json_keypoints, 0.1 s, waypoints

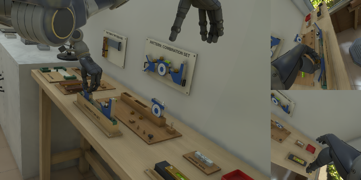R 411 -320 442, 0 0 -100, 100 0 0, 96, tips 15 -12 123, 21 106 124, 4 106 125, -13 107 122, -28 104 102. L 411 224 102, 0 0 -100, -36 93 0, 10, tips 15 -34 124, 24 -58 125, 6 -60 125, -10 -40 65, -21 -40 58. Base. Camera -96 -798 534, 56 75 -34, 82 -56 12
{"right": {"points": [410.8, -320.1, 561.8, 352.6, -320.3, 442.0, 468.6, -320.3, 441.7], "thumb": [15.0, -12.1, 123.1], "index": [21.1, 105.7, 124.2], "middle": [4.0, 106.3, 125.3], "ring": [-12.5, 106.7, 121.6], "little": [-28.1, 104.4, 102.2]}, "left": {"points": [411.1, 224.3, 222.1, 405.4, 238.4, 102.1, 416.4, 210.1, 102.1], "thumb": [15.2, -33.5, 124.1], "index": [24.0, -58.3, 125.3], "middle": [5.9, -59.6, 125.4], "ring": [-10.2, -40.0, 64.9], "little": [-21.5, -39.6, 58.4]}, "base": [0.0, 0.0, 0.000]}

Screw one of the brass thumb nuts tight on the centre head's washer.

{"right": {"points": [411.2, -320.2, 561.7, 353.0, -320.3, 441.8, 469.0, -320.3, 441.6]}, "left": {"points": [411.0, 224.1, 220.2, 412.3, 234.0, 100.2, 409.4, 214.2, 100.2], "thumb": [16.0, -45.2, 120.1], "index": [22.2, -51.5, 123.3], "middle": [5.9, -53.4, 122.5], "ring": [-10.2, -40.0, 60.8], "little": [-20.7, -40.1, 54.4]}, "base": [-0.3, -0.3, 0.000]}
